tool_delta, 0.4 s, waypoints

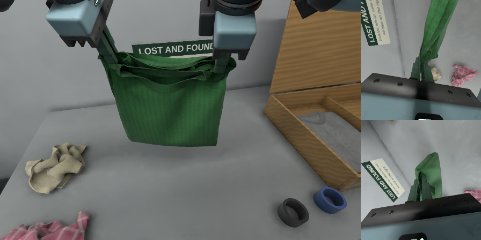R 77 142 314, 5 90 43, -8 43 -90, 7. L -141 135 341, 4 91 42, -8 42 -90, 5. Base. Head 6 43. Camera 599, 0 68 73, 100 0 0

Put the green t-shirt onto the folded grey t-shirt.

R501500500500500500498 L501500500500500500497 B503455507 E500501
